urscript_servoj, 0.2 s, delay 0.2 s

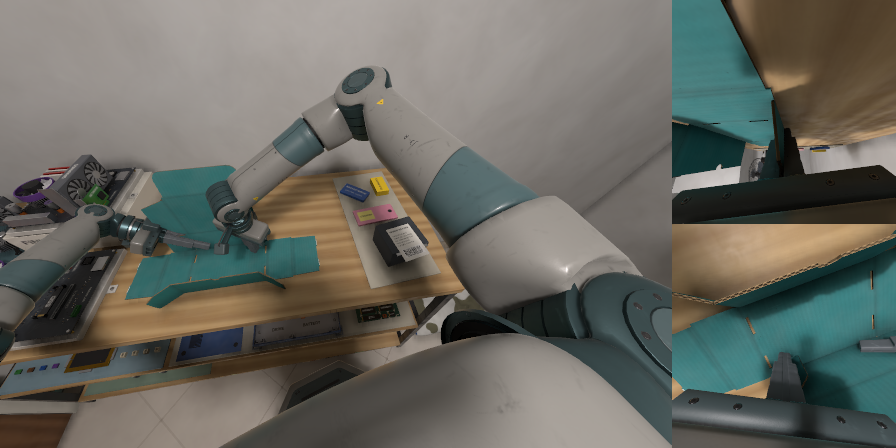R joints 95 7 -117 100 -104 63 -39, 582 46 23, 22 2 -97, 66 74 16, 0. L joints 63 35 -73 55 129 -83 86, 657 183 24, -26 -80 -53, 96 -25 -9, 3. Torso joints 689. Base. Head -24 50. Camera 124 -29 609, 58 -26 -77, -40 -92 0
servoj([1.6667, 0.1141, -2.0497, 1.7431, -1.8082, 1.0981, -0.6814]) # right
rq_move(255) # right
servoj([1.0930, 0.6190, -1.2672, 0.9646, 2.2601, -1.4529, 1.5056]) # left
rq_move(250) # left
set_torso([0.689])
set_base([0.000, 0.000, 0.0000])
set_head([-0.4151, 0.8770])

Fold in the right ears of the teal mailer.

servoj([1.6614, 0.2178, -2.0893, 1.9979, -2.1242, 1.1305, -0.2600]) # right
rq_move(254) # right
servoj([1.0794, 0.6078, -1.2651, 0.9353, 2.2630, -1.4634, 1.4740]) # left
rq_move(255) # left
set_base([0.000, 0.000, -0.0001])
